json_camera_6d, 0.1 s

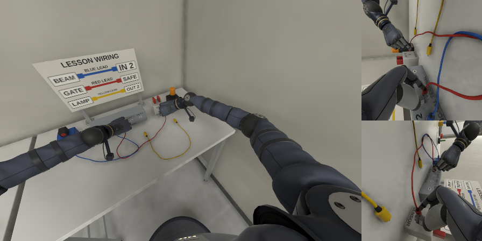R -110 -48 760, -40 4 92, -84 38 -38, 3, tips 16 33 124, 16 57 126, 7 45 63, -10 43 56, -22 41 51. L -315 43 668, -40 4 91, -84 38 -39, 3, tips 15 -33 124, 16 -57 126, 6 -45 63, -10 -43 56, -22 -42 51. Base. Camera 553, 0 -71 -71
{"right": {"position": [-0.110, -0.048, 0.760], "rotation": [0.363, 0.924, 0.120, -0.842, 0.381, -0.382], "gripper": 0.003, "thumb": [0.016, 0.033, 0.124], "index": [0.016, 0.057, 0.126], "middle": [0.007, 0.045, 0.063], "ring": [-0.010, 0.043, 0.056], "little": [-0.022, 0.041, 0.051]}, "left": {"position": [-0.315, 0.043, 0.668], "rotation": [0.367, 0.922, 0.122, -0.839, 0.385, -0.385], "gripper": 0.003, "thumb": [0.015, -0.033, 0.124], "index": [0.016, -0.057, 0.126], "middle": [0.006, -0.045, 0.063], "ring": [-0.010, -0.043, 0.056], "little": [-0.022, -0.042, 0.051]}, "base": [0.000, 0.000, 0.000]}

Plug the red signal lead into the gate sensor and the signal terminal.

{"right": {"position": [-0.114, -0.051, 0.765], "rotation": [0.363, 0.924, 0.123, -0.843, 0.382, -0.379], "gripper": 0.000, "thumb": [0.016, 0.042, 0.121], "index": [0.017, 0.047, 0.122], "middle": [0.007, 0.045, 0.062], "ring": [-0.011, 0.043, 0.056], "little": [-0.021, 0.041, 0.051]}, "left": {"position": [-0.320, 0.040, 0.673], "rotation": [0.367, 0.922, 0.124, -0.839, 0.386, -0.384], "gripper": 0.000, "thumb": [0.016, -0.041, 0.122], "index": [0.017, -0.049, 0.123], "middle": [0.006, -0.045, 0.063], "ring": [-0.010, -0.043, 0.056], "little": [-0.022, -0.042, 0.050]}, "base": [0.000, 0.000, 0.000]}
